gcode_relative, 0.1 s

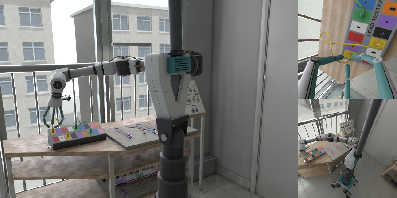R 724 196 125, 43 -3 -90, -77 50 -38, 26, tips 0 -19 200, 17 9 200, -17 10 200. Base. Camera -628 870 533, 65 -74 -18, -75 -66 -1

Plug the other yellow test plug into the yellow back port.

G91 G1 X-6.9 Y-4.1 Z12.0 A-0.3 B3.1 C-1.7 S27.0
M100 (thumb) 0.0 -1.3 0.0
